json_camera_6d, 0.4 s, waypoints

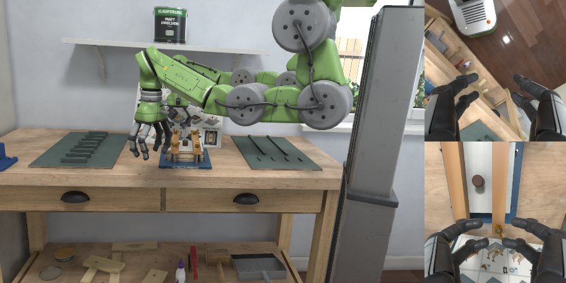R -148 -60 1410, -5 96 26, -99 -1 -15, 43, tips 19 -26 131, 18 33 134, -18 18 131, -18 -19 131. L -180 28 976, -6 96 28, -56 20 -81, 60, tips 18 38 147, 18 -38 147, -18 -38 146, -18 38 146. Base. Camera 1323, 6 -96 -27
{"right": {"position": [-0.148, -0.060, 1.410], "rotation": [0.137, 0.268, -0.954, -0.989, -0.013, -0.146], "gripper": 0.043, "thumb": [0.019, -0.026, 0.131], "index": [0.018, 0.033, 0.134], "middle": [-0.018, 0.018, 0.131], "ring": [-0.018, -0.019, 0.131]}, "left": {"position": [-0.180, 0.028, 0.976], "rotation": [0.830, 0.201, -0.521, -0.555, 0.198, -0.808], "gripper": 0.060, "thumb": [0.018, 0.038, 0.147], "index": [0.018, -0.038, 0.147], "middle": [-0.018, -0.038, 0.146], "ring": [-0.018, 0.038, 0.146]}, "base": [0.000, 0.000, 0.000]}

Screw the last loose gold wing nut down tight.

{"right": {"position": [-0.157, -0.056, 1.426], "rotation": [0.475, 0.266, -0.838, -0.878, 0.078, -0.473], "gripper": 0.032, "thumb": [0.019, -0.027, 0.131], "index": [0.018, 0.021, 0.131], "middle": [-0.018, 0.019, 0.131], "ring": [-0.018, -0.019, 0.131]}, "left": {"position": [-0.180, 0.028, 0.976], "rotation": [0.830, 0.201, -0.521, -0.555, 0.198, -0.808], "gripper": 0.060, "thumb": [0.018, 0.038, 0.147], "index": [0.018, -0.038, 0.146], "middle": [-0.018, -0.038, 0.146], "ring": [-0.018, 0.038, 0.146]}, "base": [0.000, 0.000, 0.000]}
